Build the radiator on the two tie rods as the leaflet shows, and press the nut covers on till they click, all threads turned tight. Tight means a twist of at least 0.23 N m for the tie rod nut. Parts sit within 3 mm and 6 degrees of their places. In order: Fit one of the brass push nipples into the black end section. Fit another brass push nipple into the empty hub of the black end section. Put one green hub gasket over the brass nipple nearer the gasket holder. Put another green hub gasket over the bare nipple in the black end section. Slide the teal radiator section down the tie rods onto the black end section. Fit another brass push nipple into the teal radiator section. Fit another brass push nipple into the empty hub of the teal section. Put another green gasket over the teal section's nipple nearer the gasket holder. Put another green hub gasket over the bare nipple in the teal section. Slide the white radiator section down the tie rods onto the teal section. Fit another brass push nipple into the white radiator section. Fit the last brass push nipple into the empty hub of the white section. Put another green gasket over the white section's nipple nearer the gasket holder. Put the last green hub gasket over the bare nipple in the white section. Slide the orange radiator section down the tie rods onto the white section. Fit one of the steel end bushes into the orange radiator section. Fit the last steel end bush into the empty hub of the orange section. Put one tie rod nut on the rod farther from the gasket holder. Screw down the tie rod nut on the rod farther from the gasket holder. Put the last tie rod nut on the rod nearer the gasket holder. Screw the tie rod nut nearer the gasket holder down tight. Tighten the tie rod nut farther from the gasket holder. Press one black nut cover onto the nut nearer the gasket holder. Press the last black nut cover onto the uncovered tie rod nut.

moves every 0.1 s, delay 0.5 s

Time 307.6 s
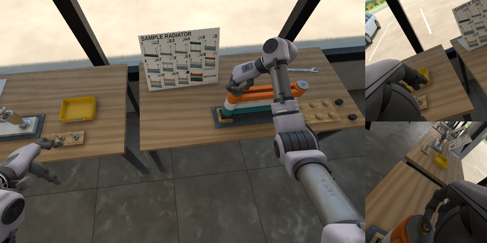C564 R555657364500600501401500488007t515530608i522562609m505543574r489540566l473537559e573616291 L401634280519598506530500405096t515512623i526395624m505394625r484394622l460398603e400635187 E483564

R502500500500557501500m500500497r500500497
R502500499501557501500t501507497i499492496m500500497r500500497l500500498
R502500499501557501500m500500497r500500497l500500498
R501500499501557500500m500500497r500500497l500500498
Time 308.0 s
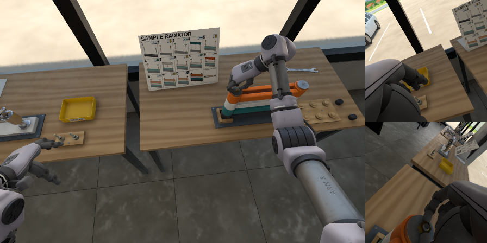C564 R555657364501600501400501499005t515532608i522561610m505543574r489540566l473537559e576620288 L401634280519598506530500405096t515512623i526395624m505394625r484394622l460398603e400635187 E483564

R501499499501556500500m500500497r500501497l500501498
R501499499501556500500
R501500499500557500500m500500497r500501497l500501498
R501500499500556499500
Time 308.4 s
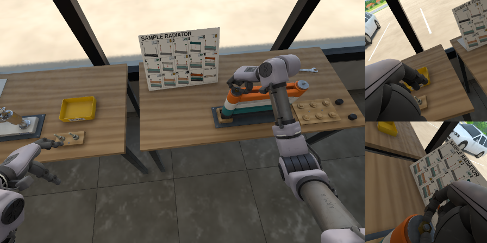C564 R556657363501600500427501569004t515533607i522559609m505544570r489540562l473537556e582633272 L401634280519598506530500405096t515512623i526395624m505394625r484394622l460398603e400635187 E483564

R500500499500557499500
R500500499499557499500t502508497m500501498r500501499l500501499
R499499499499557499500
R499499499499555499500
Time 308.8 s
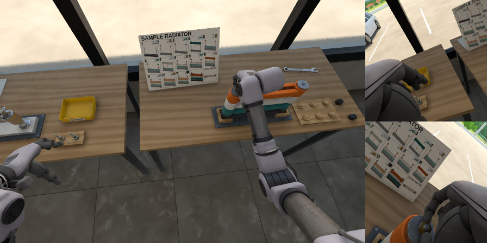C564 R556657363500600501500499600003t514533608i522559609m505544567r488541558l473538553e567641265 L401634280519598506530500405096t515512623i526395624m505394625r484394622l460398603e400635187 E483564

R499499500500555500500t503507498i500494498l500501499
R499499500500546500500t501503499i500497499
R500499500499531499500t500500499i500500499l500499500
R501500500499511500500t500500499i500501499l500499501
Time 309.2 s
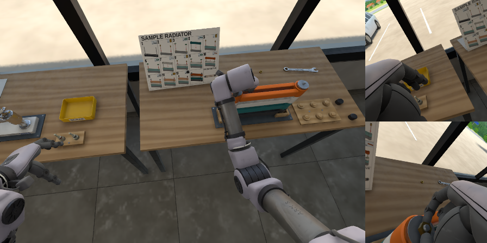C564 R556658362499600501573500569004t514532608i522558609m505544564r488542556l473539552e548638269 L401634280519598506530500405096t515512623i526395624m505394625r484394622l460398603e400635187 E483564

R501500500499494500500t501500500
R501501500499474500500t501500500i500501500
R501501501499457500500t501499499i500502500
R502500501499447500500t500498499i500503500
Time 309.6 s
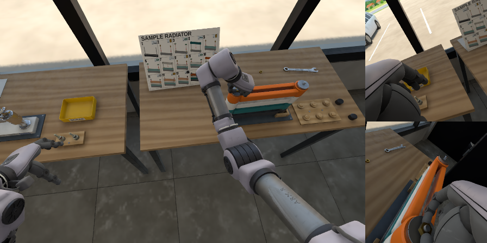C564 R556657362500600502600500502005t514532608i522558609m505545563r488543556l472540551e540627281 L401634280519598506530500405096t515512623i526395624m505394625r484394622l460398603e400635187 E483564

R502500501499444500500t500497499
R501500502500444500500t500498500
R501500502500444500500
R500500502500444500500t501501501i500502501m500499504r500499504l500499503
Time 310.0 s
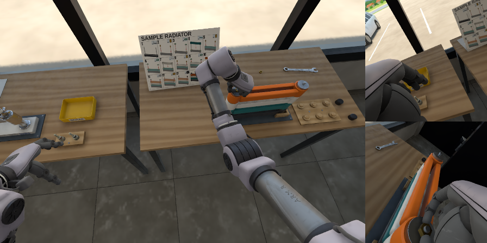C564 R556657362501600501600499507007t514530608i522559608m505545563r488543556l472539551e540627281 L401634280519598506530500405096t515512623i526395624m505394625r484394622l460398603e400635187 E483564

R500500502500443501500t501502501m500498507r500499505l500499505
R499500502500442501500m500499507r500499505
R499499501500444501500m500500506r500499505l500499504
R498499501499443501500t501500500m500501504r500499505l500499503
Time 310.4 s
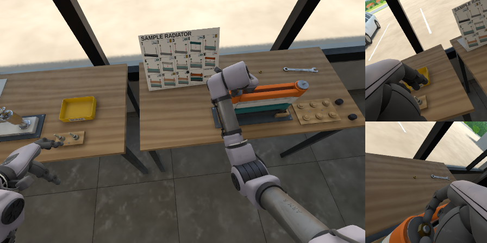C564 R556657362501600500566500575012t514527607i522562608m505545563r488543556l472539552e549639269 L401634280519598506530500405096t515512623i526395624m505394625r484394622l460398603e400635187 E483564

R498500501499444501500r500499504
R498499502499444501500m500500502l500500501
R498499501499443501500l500500501
R498498501499444501500
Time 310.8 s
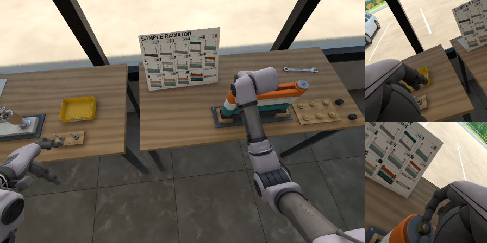C564 R556658363502600500492500600010t515528608i522564609m505543569r488541561l473538556e568641265 L401634280519598506530500405096t515512623i526395624m505394625r484394622l460398603e400635187 E483564

R498499500499446501500t500501500
R498499499499454501500t500504500i500496500
R498499499499468501500t500505500i500495500
R500499499499483500500i500495500
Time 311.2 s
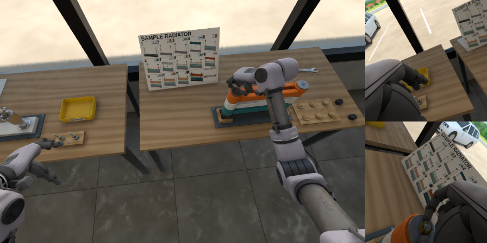C564 R555658363502600500422501563011t516528608i522564609m505544574r489540566l473537559e581632273 L401634280519598506530500405096t515512623i526395624m505394625r484394622l460398603e400635187 E483564

R500499499499494500500t500500501i500501500
Rt500500499i500498498m500500499
R500500500500500500500t501504498i500494497m500500497r500500497l500500498
Rt501507496i499492496
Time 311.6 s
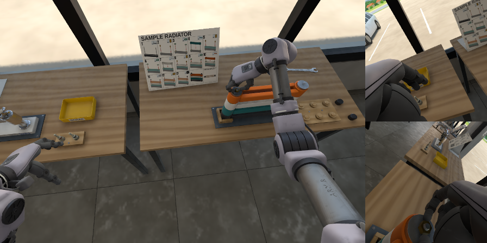C564 R555657364501600501400501494009t516529608i522563609m505543574r489540566l473537560e575619289 L401634280519598506530500405096t515512623i526395624m505394625r484394622l460398603e400635187 E483564

Rm500500497r500500497l500500497
R501500501500506500500t501508497i500492497m500500497r500500497
R501500501500514500500m500500497l500500498
R501500501500528499500m500500497r500500497l500500498
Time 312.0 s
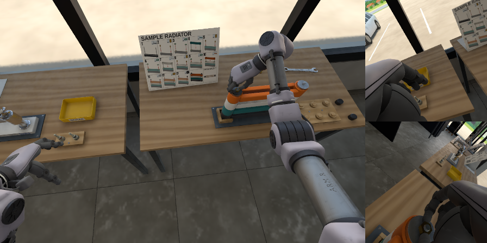C564 R555657363500600500402500479005t516532608i522560609m505543573r489540565l473537559e572615293 L401634280519598506530500405096t515512623i526395624m505394625r484394622l460398603e400635187 E483564

R502500501500543500500m500500497r500501497l500500498
R502500501501552500500
R502500501501555500500t501508497i499492496m500500497r500501498l500501498
R502500500501556501500
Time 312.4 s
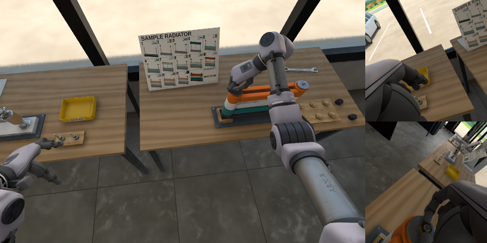C564 R555657363500600500401500487004t516532608i522559609m505543569r489540561l473537556e573617291 L401634280519598506530500405096t515512623i526395624m505394625r484394622l460398603e400635187 E483564

R502500500501556501500m500501498r500501498l500501498
R502500500501557500500
R502500500501558500500
R501500500501557500500m500501499r500501499l500501499
